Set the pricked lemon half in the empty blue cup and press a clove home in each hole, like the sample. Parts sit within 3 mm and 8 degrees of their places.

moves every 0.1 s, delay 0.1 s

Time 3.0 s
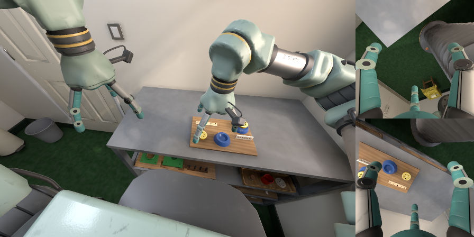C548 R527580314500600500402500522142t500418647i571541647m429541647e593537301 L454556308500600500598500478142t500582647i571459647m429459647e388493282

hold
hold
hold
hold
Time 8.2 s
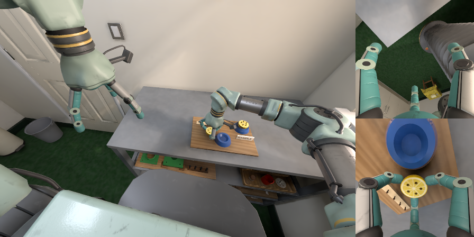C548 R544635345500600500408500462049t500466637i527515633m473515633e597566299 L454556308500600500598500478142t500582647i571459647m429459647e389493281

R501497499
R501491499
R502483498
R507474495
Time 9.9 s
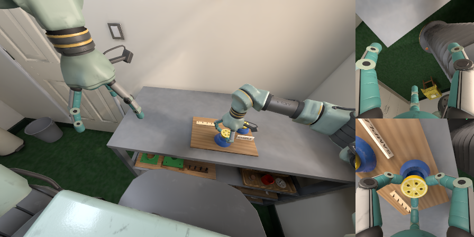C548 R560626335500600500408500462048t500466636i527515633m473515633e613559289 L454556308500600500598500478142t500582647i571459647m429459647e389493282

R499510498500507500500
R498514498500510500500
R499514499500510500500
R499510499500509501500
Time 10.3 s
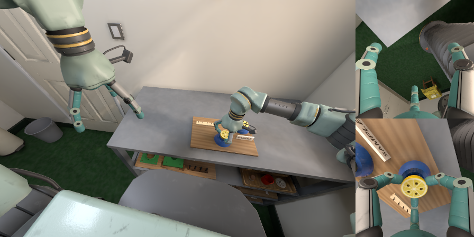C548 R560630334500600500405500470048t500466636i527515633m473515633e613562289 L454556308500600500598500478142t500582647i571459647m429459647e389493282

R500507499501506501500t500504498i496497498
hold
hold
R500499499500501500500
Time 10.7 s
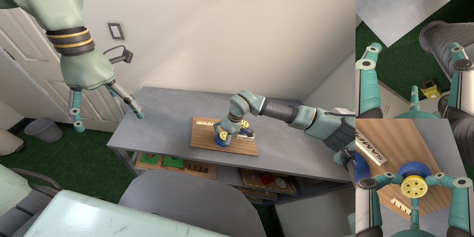C548 R560632335499600500403500475048t500467636i527515633m473516633e613564288 L454556308500600500598500478142t500582647i571459647m429459647e389493282

hold
hold
Rm504497499
Rt500502499i497499499m502498499
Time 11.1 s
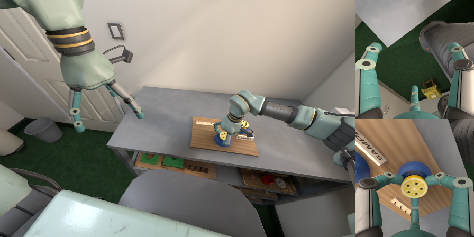C548 R560632335500600500403500475048t500467636i528515633m473516633e613564289 L454556308500600500598500478142t500582647i571459647m429459647e389493282

R500496499t500500501i499500500m501500500
R500494499t500498502i501501501m499501501
R500491499t500498503i503501503m498502503
R500486499t500496504i504502504m497502504
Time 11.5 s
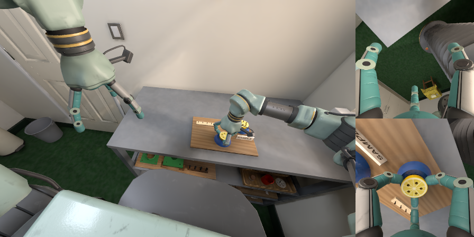C548 R560631335500600500403500475052t500464638i529516634m471517634e613563289 L454556308500600500598500478142t500582647i571459647m429459647e389493282

R501481499t500497504i504502504m497502504
R501477498t500498502i503502504m497502504
R501478498t500500499
R500482498
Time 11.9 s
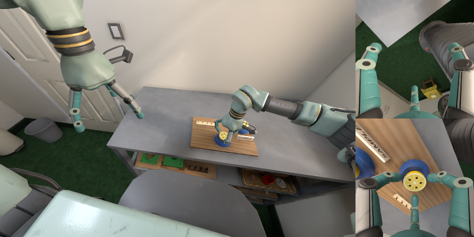C548 R560625335500600500403500475061t500462641i533519639m467519639e614560289 L454556308500600500598500478142t500582647i571459647m429459647e389493282

R500489499
Ri499500500
hold
hold
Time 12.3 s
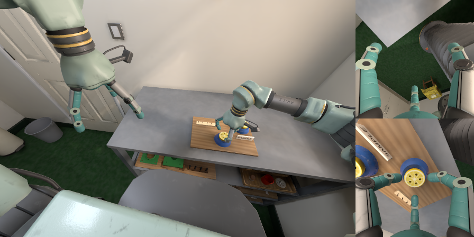C548 R560622335499600500403500475060t500462639i533519640m467519640e614558289 L454556308500600500598500478142t500582647i571459647m429459647e389493282

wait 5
R492498507500499500500t500505496i493496493m508495493
R483498516500498500500t500512493i490494493m511494493
R470499529500497500500i490494494m510494494
R462501537500497499500i492495498m508495498
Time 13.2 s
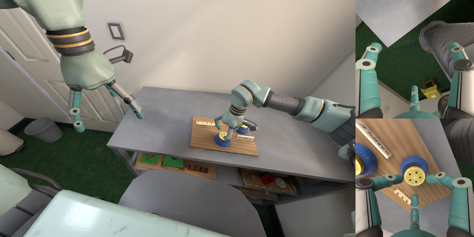C548 R558622337499600500403499475048t500467636i527516635m473516635e611558291 L454556308500600500598500478142t500582647i571459647m429459647e388493282

R456505543500497499500i489494499m510494499
R454508544501497500500t500502500i495498500m505497500
R455512544501497500500t500503500i495498500m505497500
R457516542501497500500t500504500i497498500m503498500
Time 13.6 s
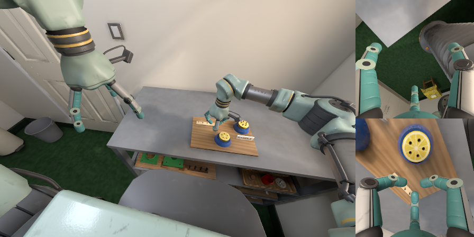C548 R544624351500600499404500471027t500475633i517510633m483510633e592559303 L454556308500600500598500478142t500582647i571459647m429459647e389493281

R464518535501497500500t500506500
R472519527501497500500t500505500
R482517517t500505500
R490513510501498500500t500500499i498499499m502499499
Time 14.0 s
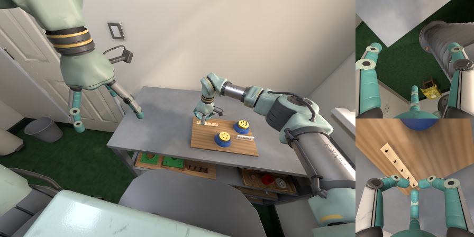C548 R533630362500600499405500468018t500481633i514508633m486508633e576563308 L454556307500600500598500478142t500582647i571459647m429459647e389493281

R495507504t500502498i496498497m504498497
R499503501t500501500i499500500m501499500
Rt500503499i497499498m503499498
Rt500503500i498499499m503499499
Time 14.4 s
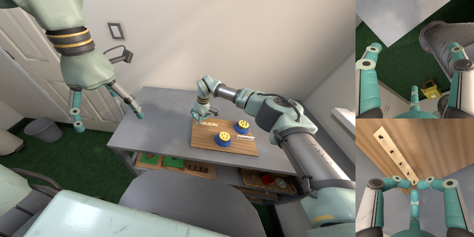C548 R531633364500600500406500467014t500483632i512507631m488507632e573564309 L454556307500600500598500478142t500582647i571459647m429459647e389492281

Rt500501501i502501501m498501501
hold
hold
hold
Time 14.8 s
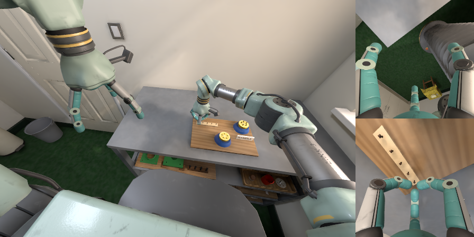C548 R531633364500600500406500467013t500484632i512507632m488507632e573564309 L454556308500600500598500478142t500582647i571459647m429459647e389493281

hold
R500503499t500505500i496498500m504498500
R500508499
R500510499t500505500i496498500m504498500
R501508499t500505500i496497500m504498500
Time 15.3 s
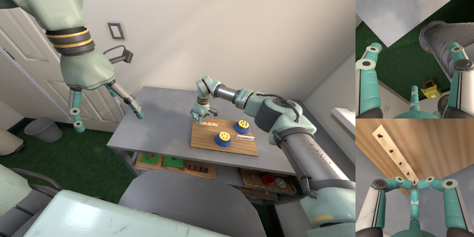C548 R530634365500600500406500467009t500488633i511507632m489506633e573565309 L454556308500600500598500478142t500582647i571459647m429459647e389493281

R501504499t500505500i496497500m504498500
Rt500505500i496497500m504497500
Rt500504500i496498500m504497500
Rt500501498i498499498m502499498
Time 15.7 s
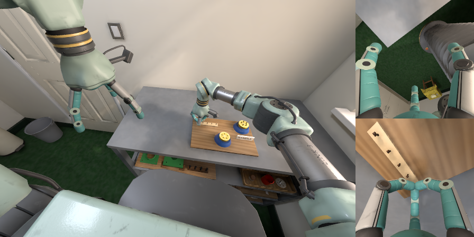C548 R530636365500600500406500467000t500493633i507504633m493504633e573566309 L454556308500600500598500478142t500582647i571459647m429459647e389493281

Rt500503497i495497496m504497496
R501500499
Rt500505497m505497496
hold
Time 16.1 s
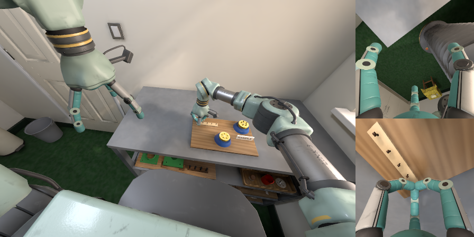C548 R530636365500600500406500467000t500493633i507504633m493504633e572566309 L454556308500600500598500478142t500582647i571459647m429459647e389493281

R501497498
R501493498
R501488498
R501482499i494497496
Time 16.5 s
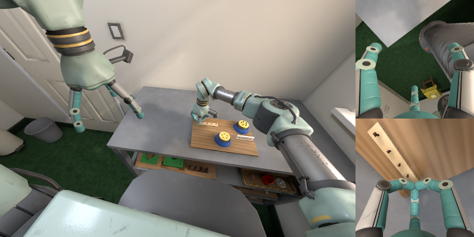C548 R531636365500600500406500467000t500493633i507504633m493504633e573566309 L454556308500600500598500478142t500582647i571459647m429459647e389493281

R504477495500499500500t500505497i494496495m506497496
R511473489500497500500i493496495m506497496
R522473479500495500500t500506496i492495494m506496495
R533474470500493500500m507496495
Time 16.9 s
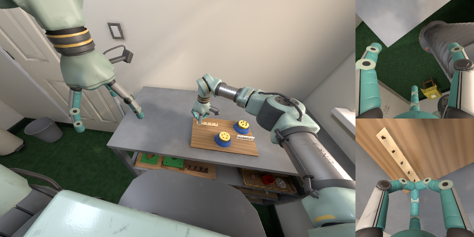C548 R531630364500600500406500466000t500493633i507504633m494504632e575562309 L454556307500600500598500478142t500582647i571459647m429459647e389493281

R542478462500493501500t500507495i491494493m507495494
R547483457500493501500
R548488455499493501500t500505496i493496495m505496496
R549493455499493500500t500503498i496498497m502498498
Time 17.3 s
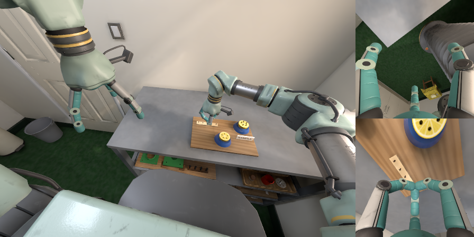C548 R544623352500600501409500458000t500493633i507504633m494504632e597557301 L454556307500600500598500478142t500582647i571459647m429459647e389493281

R546497458499492500500t500502498m502499498
R541500462500493500500
R532502469500493500500
R523502477
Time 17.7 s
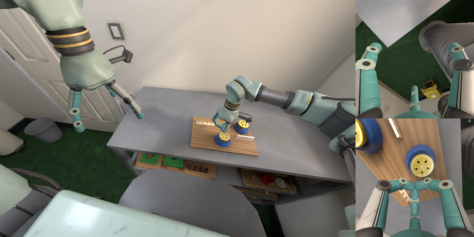C548 R558622340500600501413500451000t500493633i507504633m494504632e612556291 L454556308500600500598500478142t500582647i571459647m429459647e388493282

R515502485499497500500m502499499
hold
hold
hold
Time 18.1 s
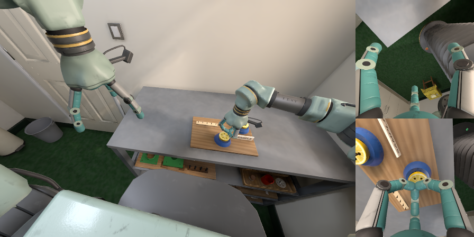C548 R563623335500600500415500448000t500493633i507504633m494504632e615556288 L454556308500600500598500478142t500582647i571459647m429459647e388493282

hold
hold
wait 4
R491498507500502500500t500501499i497498498m501500499
R481498516500504500500t500496500i501500499m497502500
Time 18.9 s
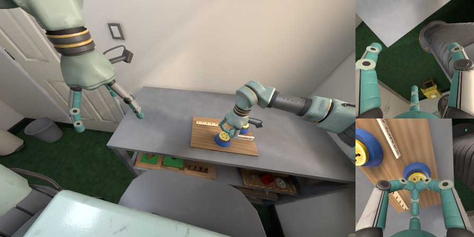C548 R563623335500600500414500448000t500493633i507504633m493504632e615556288 L454556308500600500598500478142t500582647i571459647m429459647e389493282

R467499529500506500500t500491500i506503499m493504500
R457501537501507500500t500490500i508504500m492505500
R451504543501507500500t500493500
R449507544501507499500m497502501
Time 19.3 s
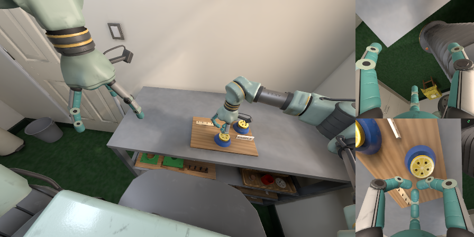C548 R554623344500600500411499453015t500484633i512507632m487508632e607556294 L454556308500600500598500478142t500582647i571459647m429459647e389493282

R449512544500507500500
R451516542501507500500t500501500m500499501
R459519535501507500500m500499500
R468518527501507500500
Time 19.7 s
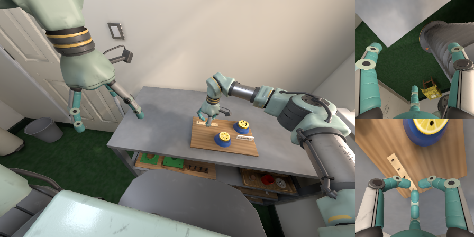C548 R536628360500600499408500461018t500483633i515508633m485509633e582560307 L454556308500600500598500478142t500582647i571459647m429459647e389493281

R480516517501506500500
R488513510
R494508505501502500500
hold
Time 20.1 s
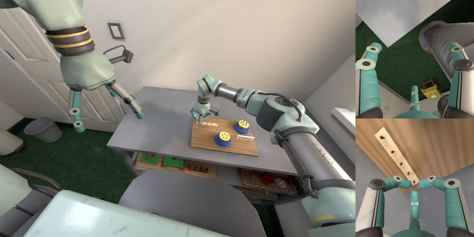C548 R531633365500600500406500466018t500483633i515508633m485508633e573564309 L454556307500600500598500478142t500582647i571459647m429459647e389492281

hold
hold
hold
R501498498
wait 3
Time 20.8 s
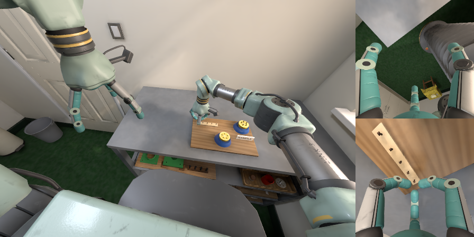C548 R530633365500600500406500466018t500483633i515508633m485508633e573564309 L454556308500600500598500478142t500582647i571459647m429459647e389493281

R502504498t500505500i495498500m505497500
R502509498
R502511498t500505500i495498500
R502508499t500505500i495497500m505497500
R501503499t500505500i495497500m505497500
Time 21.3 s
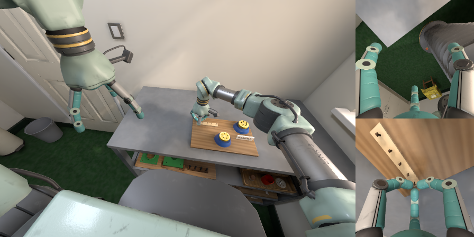C548 R531636365500600500406500466009t500488633i511507633m489506633e573565309 L454556308500600500598500478142t500582647i571459647m429459647e389493281

Rt500505500i495497500m505497500
Ri497498499m503499499
Rt500502498i497498497m503498497
Rt500502497i496497495m505497495
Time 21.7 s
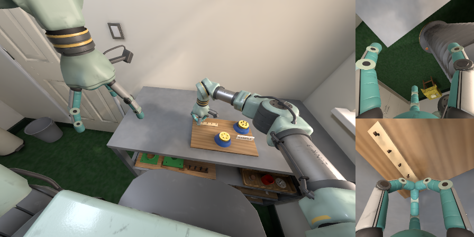C548 R531637365500600500406500466000t500492633i507504634m493504634e572566309 L454556308500600500598500478142t500582647i571459647m429459647e389493281

hold
Ri496498497
Rt500503498
R501497499t500504497i496498497m506497495
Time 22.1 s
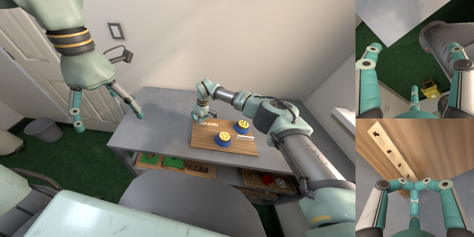C548 R531637365500600500406500466000t500492632i506504632m493504632e572566309 L454556308500600500598500478142t500582647i571459647m429459647e389493281

R501493499
R501488499m506497496
R500481498
R504477495500499500500
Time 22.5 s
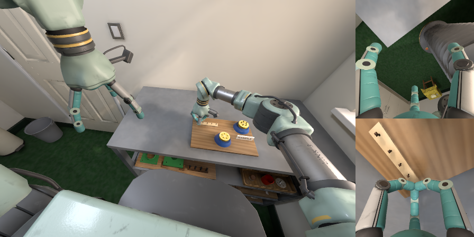C548 R531636365500600500406500466000t500492632i506504632m493504632e573565309 L454556308500600500598500478142t500582647i571459647m429459647e389493281

R511473489500497500500
R522473479500495500500
R533474470500494500500m506497495
R542478461500493500500
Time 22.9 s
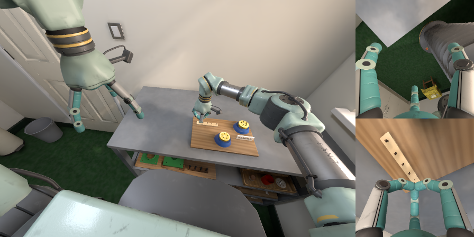C548 R533628363500600500407501464000t500492632i506504632m493504632e578560308 L454556307500600500598500478142t500582647i571459647m429459647e389492281

R547483457500493500500i496497497m507496495e560491475
R548488455500493500500t500505496i495497496m507495494e560496470
R548493455499493500500t500506496i494497496m508495494
R546496457499493500500
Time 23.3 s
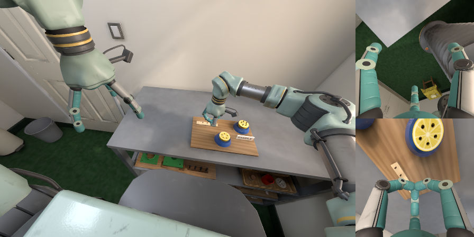C548 R546622351500600501410501457000t500492632i506504632m493504632e596556301 L454556308500600500598500478142t500582647i571459647m429459647e389492281

R541499462499493500500
R533501469499493500500
R524502477
R515502485
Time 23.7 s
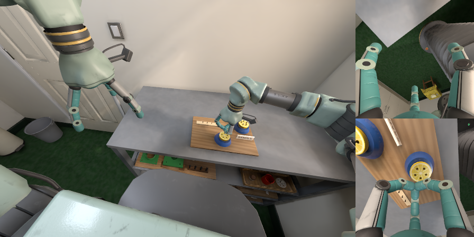C548 R561622338500600500414500450000t500492632i506504632m494504632e613555289 L454556308500600500598500478142t500582647i571459647m429459647e388492281

hold
R502500496500499500500
hold
R500499499i494497497m507494493
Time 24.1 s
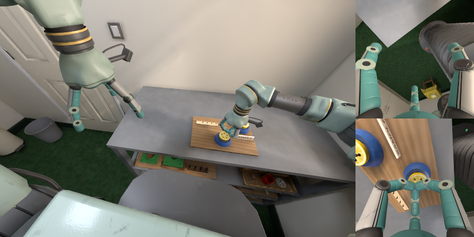C548 R563622335500600500414500448000t500492632i506504632m494504632e615556288 L454556308500600500598500478142t500582647i571459647m429459647e389492281

hold
hold
hold
hold
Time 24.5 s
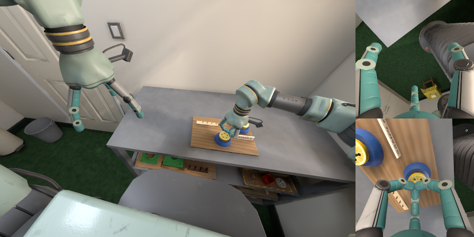C548 R563622335500600500415500448000t500492632i506504632m493504633e615556288 L454556308500600500598500478142t500582647i571459647m429459647e389492281

hold
R500500499499500501500
R501502499496500502500t500506495i495498497m508494492
R501504499493500504500
R501506499491500504500
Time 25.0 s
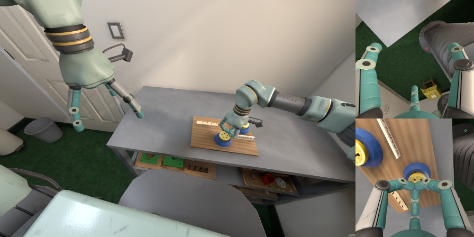C548 R563623335499600497415497448000t500492632i506504632m493504633e615556288 L454556308500600500598500478142t500582647i571459647m429459647e389492281

R501506500493500503500
R500507499495500502500
R500507499
R500507498
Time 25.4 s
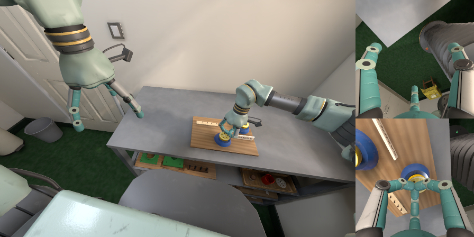C548 R563625335496599490415491448000t500492632i506504632m493504633e613558289 L454556308500600500598500478142t500582647i571459647m429459647e389492281

R500506499i496498498m508493492
R501504499
R500503499
hold
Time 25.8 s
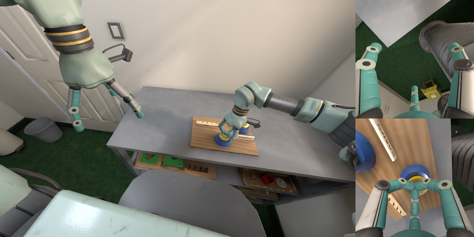C548 R563627335495599490415491448000t500492632i506504632m493504632e613559289 L454556308500600500598500478142t500582647i571459647m429459647e389492281

hold
R501500499i497499499m507494494
R501499499t500502498i499499499m503497497
R501498499t500499500i501500500m499500500
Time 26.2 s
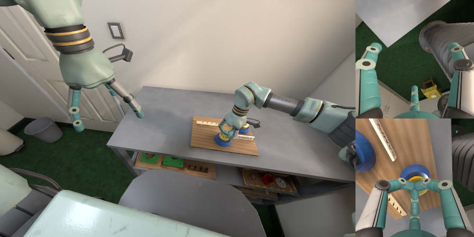C548 R563627335495599490415491448000t500492632i506504632m493504632e613559289 L454556308500600500598500478142t500582647i571459647m429459647e389492282

R500495499t500498500i502501500m498501500
R500490499t500497500i503502500m497502500
R499486500t500495500i504503500m496503500
R493486506502499499500t500493500i507504500m494504500
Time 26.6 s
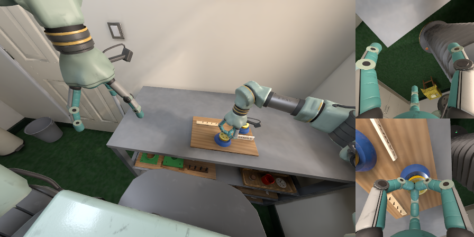C548 R563626335495599490415491448004t500490632i508505632m491505632e613558289 L454556308500600500598500478142t500582647i571459647m429459647e389492281

R485489515503498499500i506503501
R474494527503497499500
R465498536503496499500
R460502541504496499500
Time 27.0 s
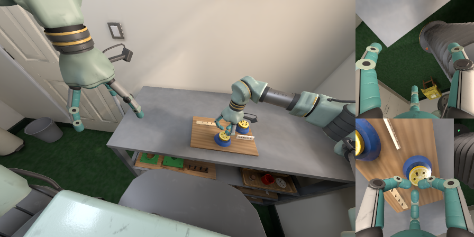C548 R557623342497600492416493446017t500483632i514508632m486509632e606556295 L454556308500600500598500478142t500582647i571459647m429459647e389492281

R458505543504496499500
R459510542504496499500
R461514540504496499500
R467518534504496498500
